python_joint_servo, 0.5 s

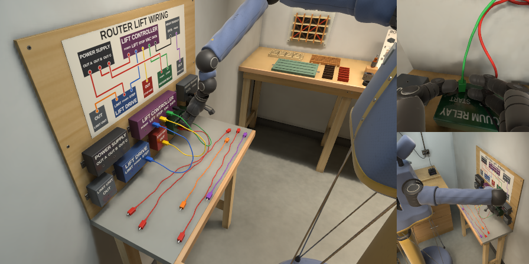R joints 93 36 -124 106 -55 -33 68, 799 -242 90, 42 -13 -90, 6 99 -11, 20, tips 0 -22 159, 15 21 160, -15 21 160. Torso joints 865. Base. Camera 335 681 768, 33 -74 -58, -91 -40 0
arm.servo_j([1.616, 0.636, -2.159, 1.853, -0.967, -0.569, 1.191])
arm.gripper.move(0.020)
arm.move_thumb(0.000, -0.022, 0.159)
arm.move_index(0.015, 0.021, 0.160)
arm.move_middle(-0.015, 0.021, 0.160)
torso.move(0.865)
base.move(0.000, 0.000, 0.000)

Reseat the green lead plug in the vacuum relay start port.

arm.servo_j([1.615, 0.636, -2.159, 1.853, -0.966, -0.568, 1.190])
arm.gripper.move(0.011)
arm.move_index(0.015, 0.011, 0.160)
arm.move_middle(-0.015, 0.011, 0.160)
